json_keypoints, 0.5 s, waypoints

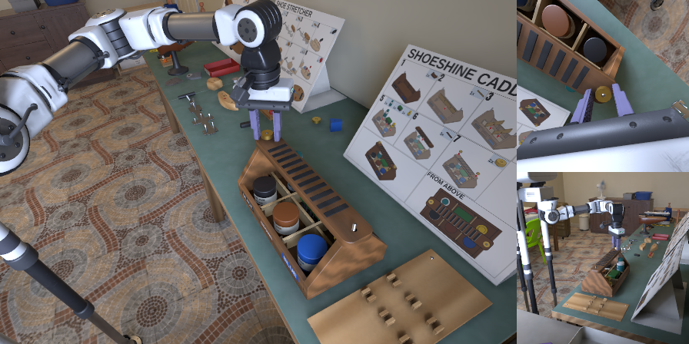R 688 -107 154, 0 0 -100, -59 80 0, 35. Base. Camera 369 -539 514, 41 63 -66, 79 -61 -9
{"arm": {"points": [687.8, -107.9, 274.1, 704.0, -129.4, 154.0, 671.4, -85.3, 154.2]}, "base": [0.0, 0.0, 0.000]}

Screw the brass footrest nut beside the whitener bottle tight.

{"arm": {"points": [687.7, -107.4, 273.6, 715.5, -103.1, 153.7, 661.0, -110.0, 153.4]}, "base": [-0.2, 0.3, 0.000]}
